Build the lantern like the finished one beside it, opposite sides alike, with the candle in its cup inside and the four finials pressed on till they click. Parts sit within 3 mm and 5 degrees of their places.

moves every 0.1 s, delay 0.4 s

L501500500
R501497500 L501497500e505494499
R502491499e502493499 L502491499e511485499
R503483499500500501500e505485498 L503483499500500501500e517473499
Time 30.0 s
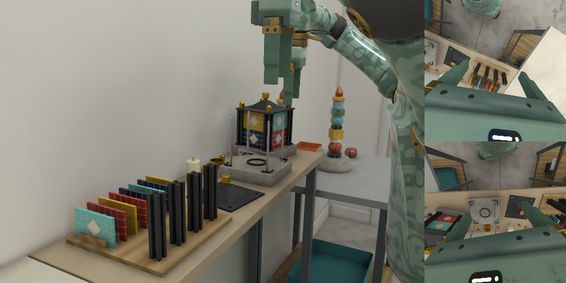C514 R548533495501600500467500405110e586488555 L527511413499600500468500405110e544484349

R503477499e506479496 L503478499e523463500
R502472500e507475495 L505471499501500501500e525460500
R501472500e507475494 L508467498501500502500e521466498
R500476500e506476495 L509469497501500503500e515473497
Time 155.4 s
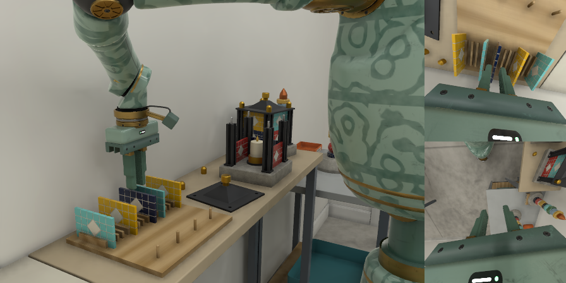C514 R623501546500600500405500533035e690465527 L459569444500600500451500413018e466477381

L500514500499500501500
L501517500
L500515500
L500509500
hold
L500500500
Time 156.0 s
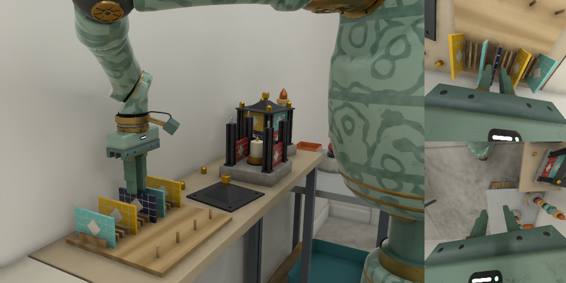C514 R623501546500600500405500533035e690465527 L459572444500600499451499413018e466478383

hold
L500500500500500500482
hold
hold
hold
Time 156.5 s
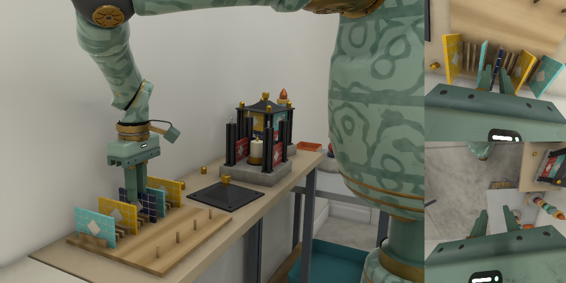C514 R623501546500600500405500533035e690465527 L459576444499600499451499413018e465480385

L500498500
L500492500
L500483500
L501472500
L503462503
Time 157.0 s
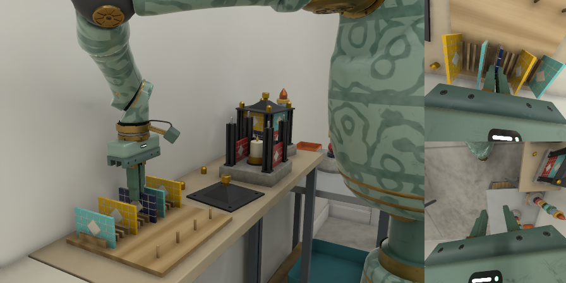C514 R623501546500600500405500533035e690465527 L459576444499600499451499413005e465480385

L509459508
L515461515
L524468525e496489515
L532475532
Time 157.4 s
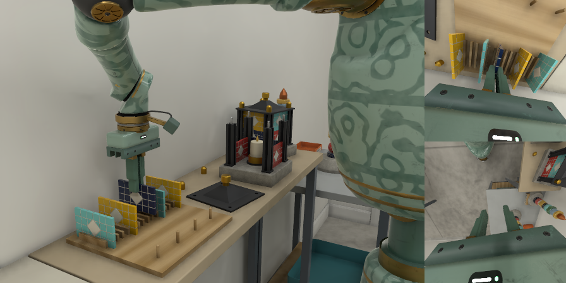C514 R623501546500600500405500533035e690465527 L459569444499600500451499413005e466478382

L536481536
L537485538
L537487538501500499500
L538486537
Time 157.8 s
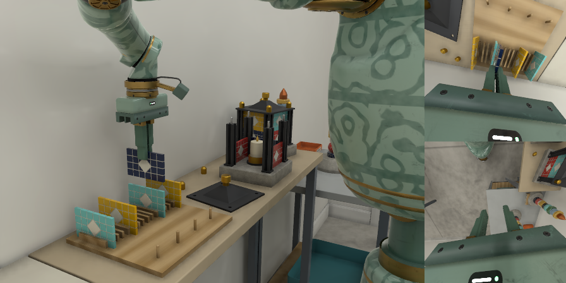C514 R623501546500600500405500533035e690465527 L465554450499600500451499413005e465473382

L538486537
L537486537
L537486538
L537486538
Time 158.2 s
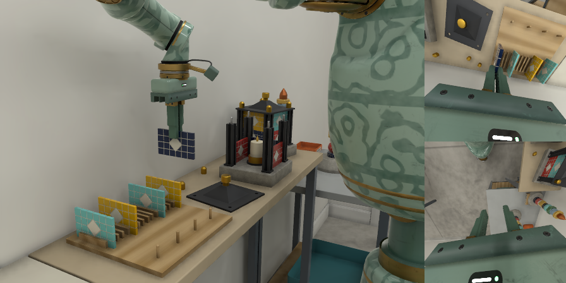C514 R623501546500600500405500533035e690465527 L480547466499600499451499413005e464471399

L537486537
L537486538
L537486537
L537486537
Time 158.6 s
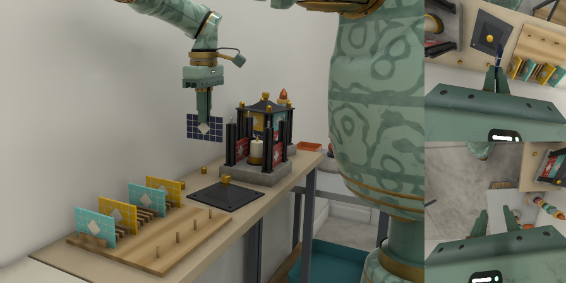C514 R623501546500600500405500533035e690465527 L496541482500600500451500413005e466469418

L534487534
L528490528
L518497518
L509503508
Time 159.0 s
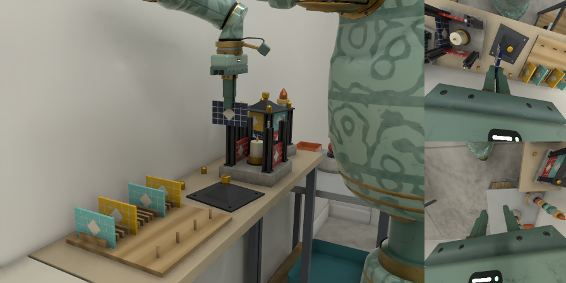C514 R623501546500600500405500533035e690465527 L511535498500600500451500413005e474467437

L503504502
L500501500
hold
L500499500500501500500
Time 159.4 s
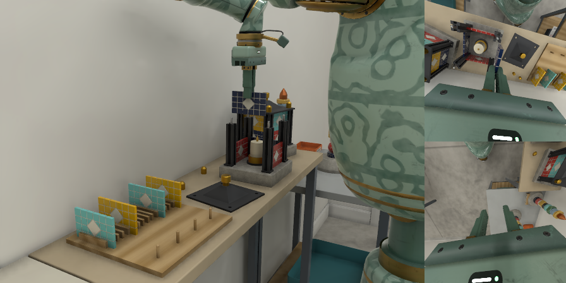C514 R623501546500600500405500533035e690465527 L523531510500600500451500413005e483466450

hold
hold
hold
L500501499
